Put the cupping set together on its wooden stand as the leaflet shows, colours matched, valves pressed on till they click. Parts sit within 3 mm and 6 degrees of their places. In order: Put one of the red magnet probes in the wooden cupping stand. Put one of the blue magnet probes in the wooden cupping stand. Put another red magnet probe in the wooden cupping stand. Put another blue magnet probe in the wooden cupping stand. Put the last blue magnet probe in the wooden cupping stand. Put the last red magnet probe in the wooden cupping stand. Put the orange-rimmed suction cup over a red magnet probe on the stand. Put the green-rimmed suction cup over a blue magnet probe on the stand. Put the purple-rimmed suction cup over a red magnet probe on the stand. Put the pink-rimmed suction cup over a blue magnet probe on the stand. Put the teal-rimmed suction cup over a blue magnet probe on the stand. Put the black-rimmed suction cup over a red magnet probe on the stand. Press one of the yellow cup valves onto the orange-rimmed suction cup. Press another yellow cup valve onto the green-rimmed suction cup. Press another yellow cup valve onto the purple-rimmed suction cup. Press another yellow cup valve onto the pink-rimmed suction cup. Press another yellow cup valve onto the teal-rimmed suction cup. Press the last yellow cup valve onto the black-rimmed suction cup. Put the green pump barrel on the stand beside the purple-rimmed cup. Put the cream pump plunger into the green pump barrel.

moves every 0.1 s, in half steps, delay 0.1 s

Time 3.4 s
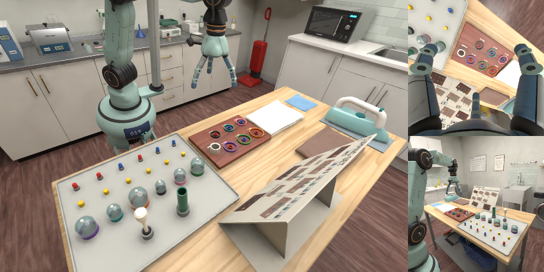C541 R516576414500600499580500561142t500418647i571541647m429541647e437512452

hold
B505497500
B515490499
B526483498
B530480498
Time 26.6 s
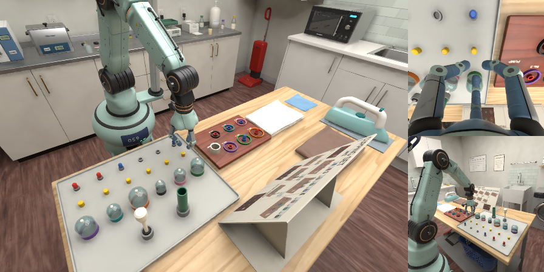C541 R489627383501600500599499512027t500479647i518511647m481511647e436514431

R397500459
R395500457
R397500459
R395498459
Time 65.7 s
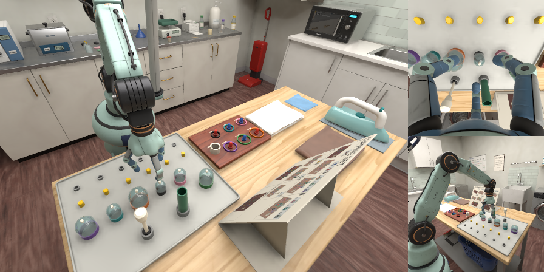C541 R466619343500600500599500512070t500457646i537522646m463522646e434520415

R465528453
R482524476
hold
R500502500
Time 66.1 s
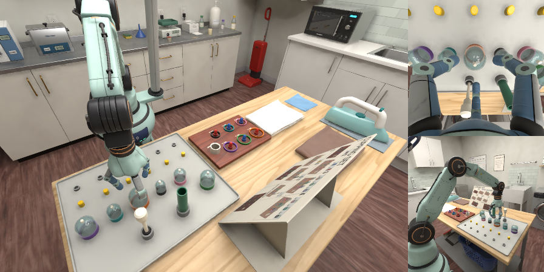C541 R458624332499600501599501512070t500457646i537522646m463522646e433525407

hold
hold
R500518500
R500536500
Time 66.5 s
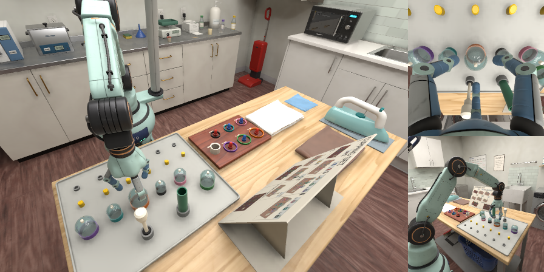C541 R458624332499600500599501512070t500457646i537522646m463522646e433525407

R500548500
R500548498
R500540500
R500526500
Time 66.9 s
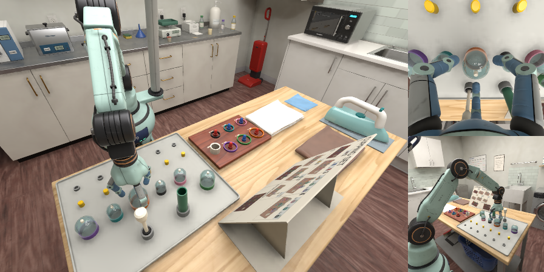C541 R457633332499600500599501512070t500457646i537522646m463522646e434528404

R500514500
hold
hold
Rt500505500i495497500m505497500
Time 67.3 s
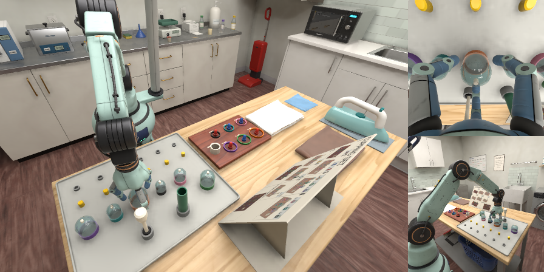C541 R457637332499600500599501512070t500457646i537522646m463522646e434529402

Rt500501500i498498500m502499500
Rt500507499i491494498m509494498
Rt500504500i496497500m504498500
Ri496498501m503498501
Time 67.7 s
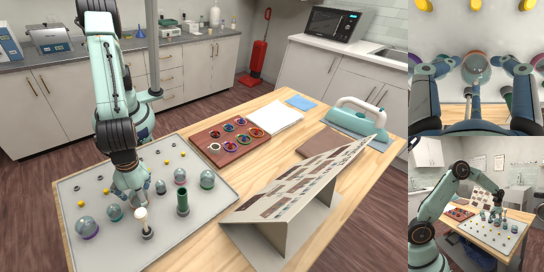C541 R457637332499600500599501512058t500462646i532518646m468518645e434529403

Rt500503501i502501501m498501501
Rt500504500
Rt500504500
Rt500505499i490495498m509495498
Rt500511496i481490494m518490494
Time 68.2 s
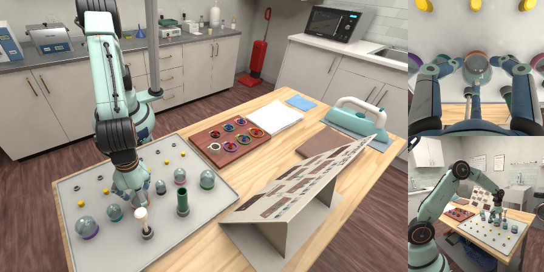C541 R457637332499600500599501512056t500467646i532518647m468519646e434529402

R500496500t500516494i476486490m524486491
R500482500i478488491
R502462502
R512438510
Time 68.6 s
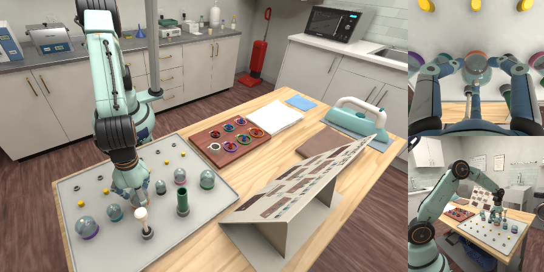C541 R458634332499600500599501512051t500468646i530516646m470517646e434529403

R526422522
R546428540
R566442551
R578462559
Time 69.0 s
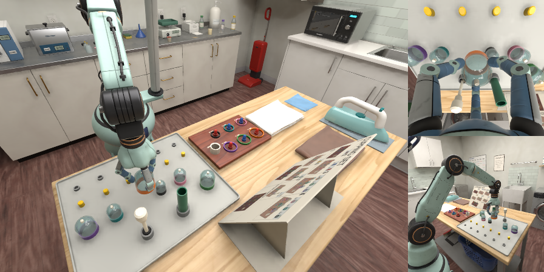C541 R465620338499600499599501512051t500468646i530516646m470517646e434523411

R582476565
R583486567
R585494566
R587498568
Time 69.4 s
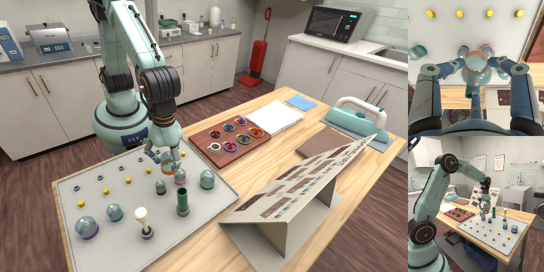C541 R486615354499600499599501512051t500468646i530516646m470517646e439520420

R585500566
R585500566
R585500566
R585500568
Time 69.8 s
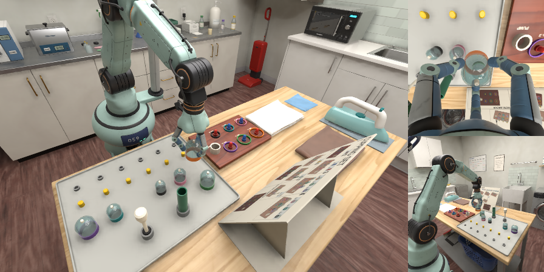C541 R502615366499600499599501512051t500468646i530516646m470517646e443520422

R585500568
R585500566
R587500566
R585500566
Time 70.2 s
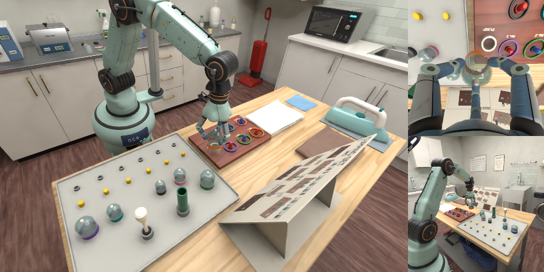C541 R521615381499600499599501512051t500468646i530516646m470517646e451522425

R585500566
R583500567
R585500566
R585502566i478488491m521487491
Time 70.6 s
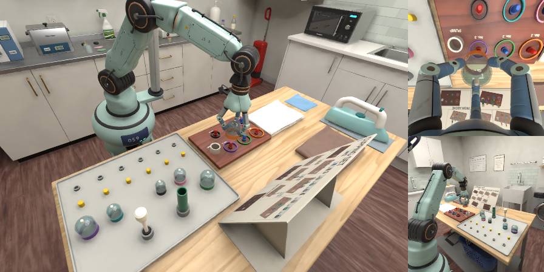C541 R539614396499600499599501512051t500468646i530516646m470517646e461528428

R585504566
R585508566
R582512565
R578522561
